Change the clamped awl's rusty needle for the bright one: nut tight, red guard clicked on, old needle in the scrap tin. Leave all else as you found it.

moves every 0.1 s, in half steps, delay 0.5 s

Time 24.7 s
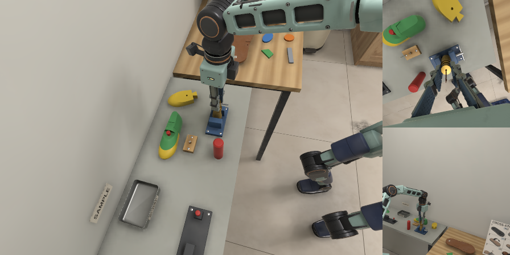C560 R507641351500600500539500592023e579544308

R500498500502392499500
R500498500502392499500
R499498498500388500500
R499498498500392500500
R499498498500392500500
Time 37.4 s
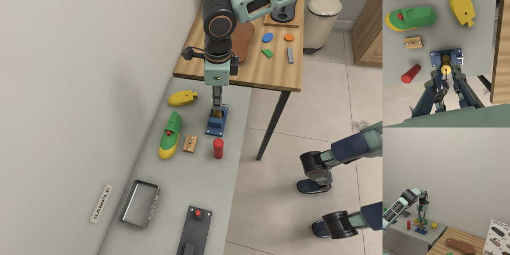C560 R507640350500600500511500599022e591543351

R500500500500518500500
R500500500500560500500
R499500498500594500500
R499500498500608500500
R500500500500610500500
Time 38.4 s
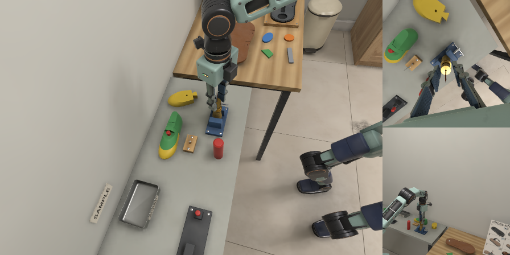C560 R507640351500600500572500569033e590541347

R501500502500610500500
R501500502498608501500
R500500497498610501500
R502500499500610500500
R500500500500610500500
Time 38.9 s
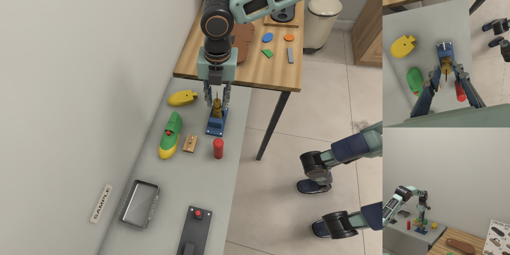C560 R507640351500600500596500473033e588539340

R500500500498608501500
R500500500498608501500
R500500500500610500500
R499500498500608500500
R499500498498610501500
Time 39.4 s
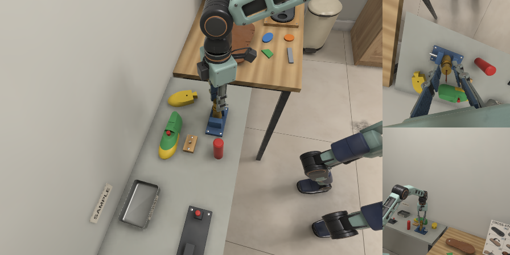C560 R507640351500600500527500404033e587538334

R500500500498608501500
R500500500500608500500
R500500500500608500500
R500500500500610500500
R502502499498610501500
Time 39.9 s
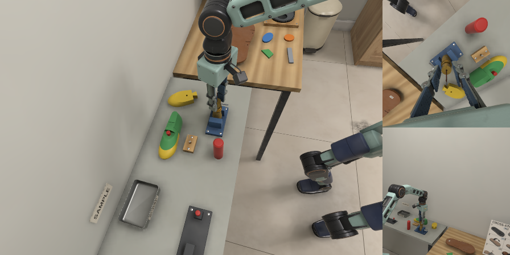C560 R507640351500600500431500427033e585538326

R502502499498608501500
R500500500500610500500
R500500500500608500500
R499500498500610500500
R500500500500610500500
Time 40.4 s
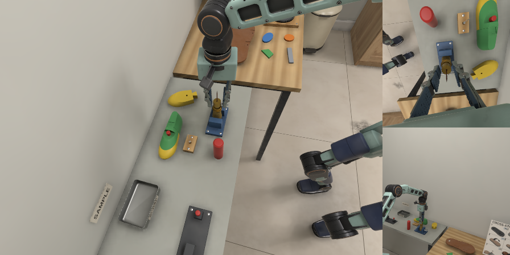C560 R507640351500600500402500520033e583539320

R500500500500608500500
R500500500498608501500
R500500500498592501500
R500500500500552500500
hold
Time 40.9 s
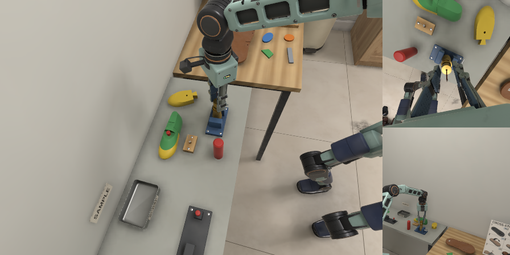C560 R507640351500600500467500594033e581541313

hold
hold
R501500502500500500467
hold
hold
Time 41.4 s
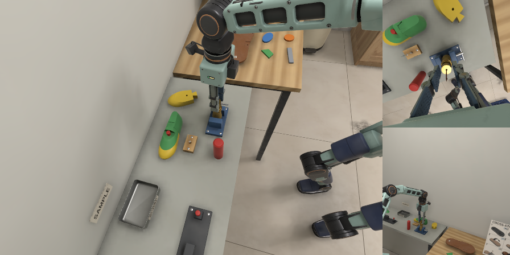C560 R507640351500600500539500592033e579544308

hold
hold
hold
R500500500500482500500
R500500500500440500500
R500500500500406500500
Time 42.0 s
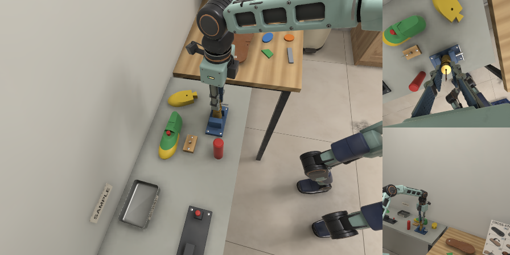C560 R507640351500600500539500592023e579544308

R500500500502394499500
R500500500502392499500
R500500500500390500500
R500498500500392500500
R500498500500392500500
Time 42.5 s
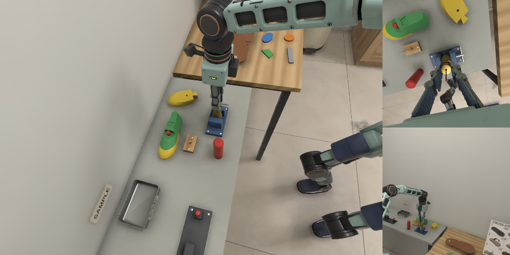C560 R507640351500600500520500598023e580543309

R502498499500388500500
R502498499500388500500
R502498499500392500500
R502498499500390500500
R502496499500392500500
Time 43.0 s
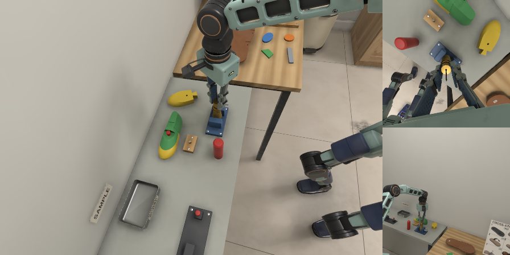C560 R507640351500600500428500569023e582540315

R502496499502388499500
R502496499502388499500
R503496500500390500500
R503496500500392497500
R503496500502392499500
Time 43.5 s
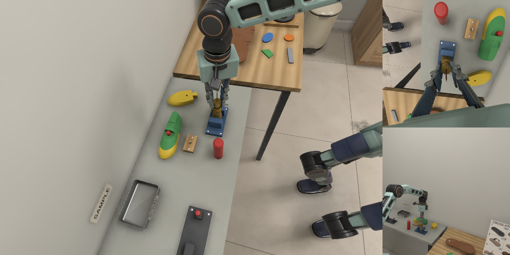C560 R507640351500600500403500474023e584538322

R503496500502392499500
R504496502502390499500
R504494502502388499500
R504494502502390499500
R502494503502392499500
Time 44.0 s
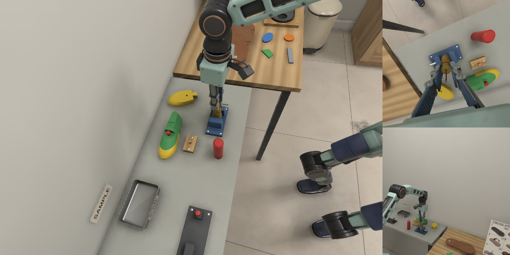C560 R506640351500600500473500404023e586537329

R502494503502390499500
R502494503503390500500
R502494503503392500500
R503494505503390500500
R502494506502390499500
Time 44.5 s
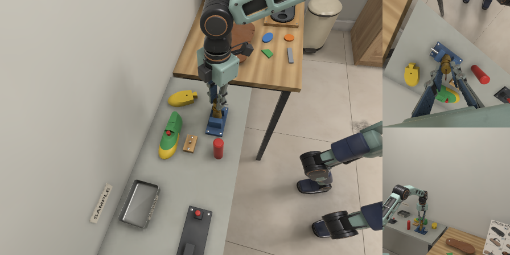C560 R506640350500600499568500427023e588538336

R501494504502390499500
R501494504503392500500
R501494504503388500500e509512533
R501498504502390499500
R501500504499408498500
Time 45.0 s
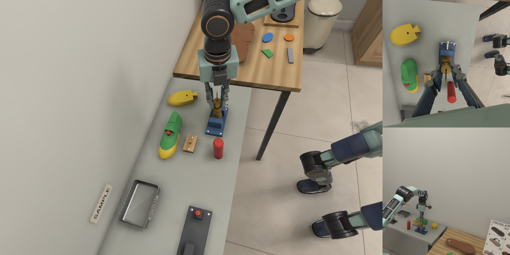C560 R507640350500600500598500520023e589539342

R501500504500452500500
R501500504500486500500
hold
hold
R500478503
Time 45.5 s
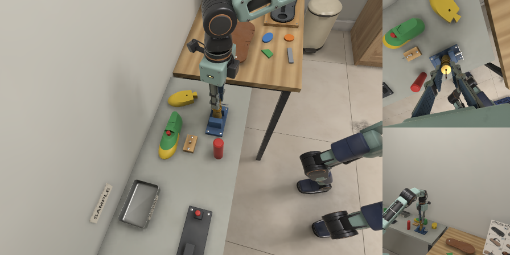C560 R507639350500600500533500594023e591542350

R501454502
R501440502
R502440499
R499434498
R494432492500504500500
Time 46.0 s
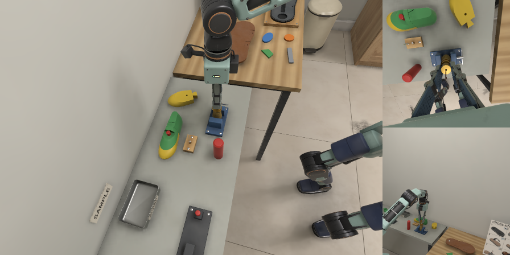C560 R507639351500600499511501599023e591543352

R468456469500514500500
R442488443500526500500
R427520432501530502500
R426536430501526502500
R436558440500518503500
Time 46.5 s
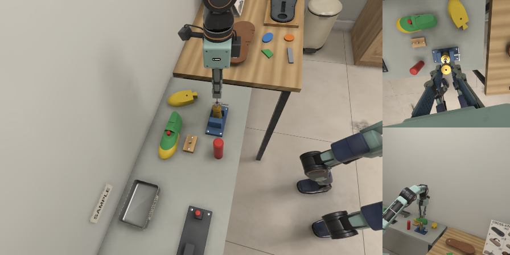C560 R507624351500600500512500599023e593539349

R445576450
R460582464
R475576478
R489564491
R496548498
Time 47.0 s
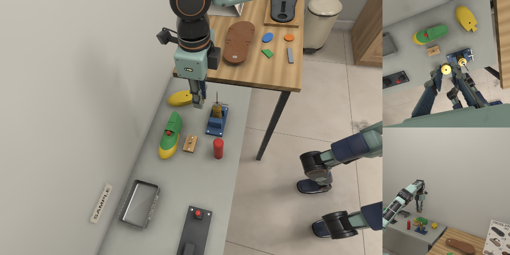C560 R492621337500600500531500595023e580549338

R500536500
R500528500500502500500
R500514500
R500504500
hold
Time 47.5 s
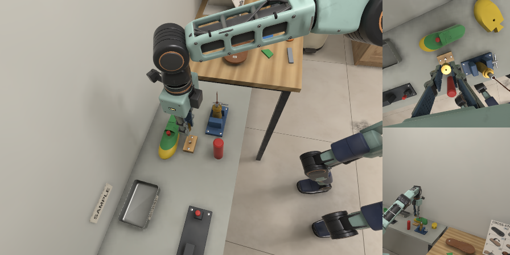C560 R483641329499600500535500594023e571563332

hold
R500502500
R499504498
R499508498
R499510498
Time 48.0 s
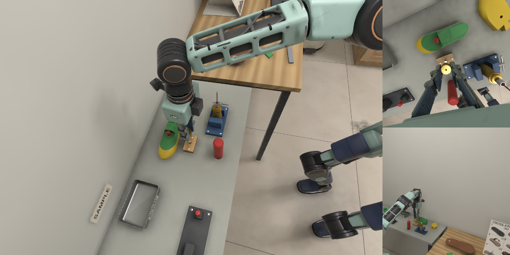C560 R483647329499600500535500593023e571565333

R500510500
R500510500
R500510500
R500510500
R500508500
hold
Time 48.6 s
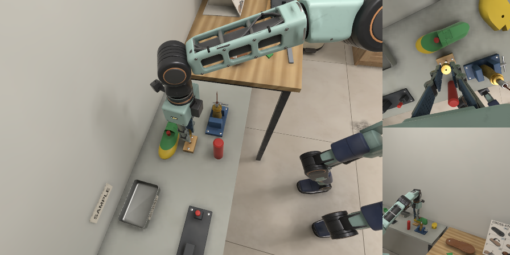C560 R483649329499600500536500593023e570566332

hold
hold
R500522500
R500544500
R500550500
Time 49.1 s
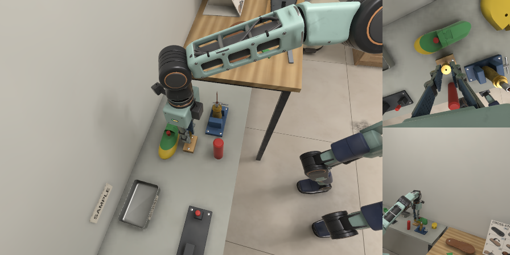C560 R483652329499600500536500593023e570566333

R500538500
R500520500
R500508500
hold
hold
hold
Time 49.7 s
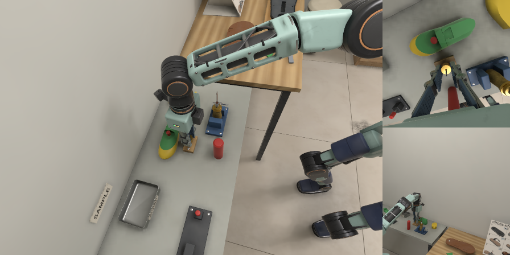C560 R483659329499600500535500593023e569570333

R500500500500500500510
hold
hold
hold
R500484500
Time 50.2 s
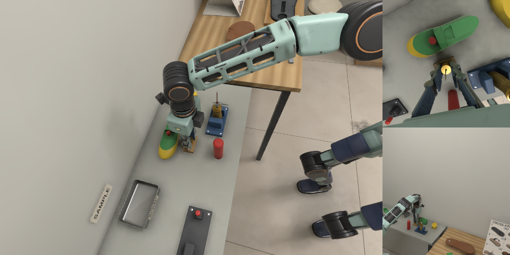C560 R483662329499600500536500593023e569571333

R500456500
R500422500
R500402500
R504392499501500502500
R510390503502500503500
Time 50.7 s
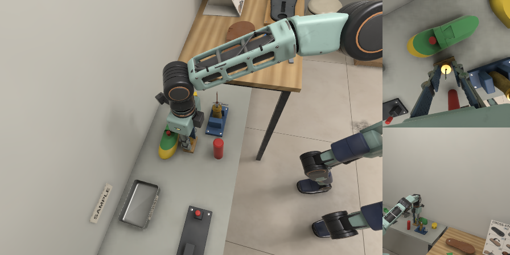C560 R483662329499600500536500593033e569571333

R521394512503500508493
R538404522506500515500e571392535
R555424532509502523500
R567450536511502526500
R571472538511502526500
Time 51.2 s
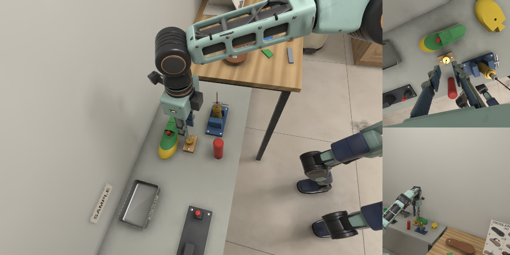C560 R483638329498600501535500594033e572562332

R579486542512502531500
R585496548514502534500
R571518548512502531497
R542540542509502523497
R504560529505500511500
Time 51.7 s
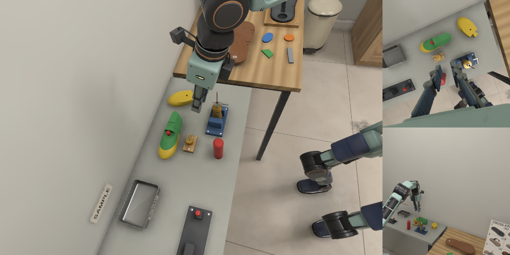C560 R496618336479597509537499593026e593533338

R478564518502500503500
R471556511500500500500
R477540509
R488520504
hold
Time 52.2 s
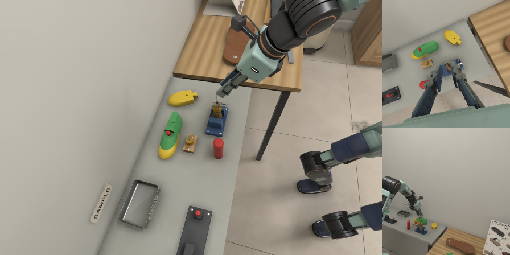C560 R512622348454587520539500592023e619514333

hold
R502500499
R500502500500500500477
R500500500
hold
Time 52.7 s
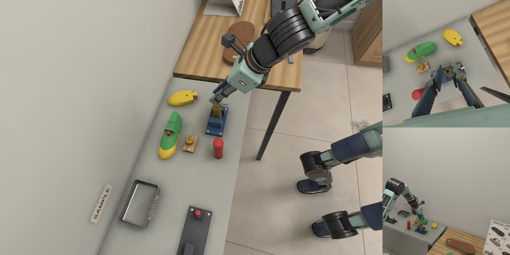C560 R507633351453586520539500592023e610519336

hold
R500498500
R500482500
R500462500
R497444495500498500500
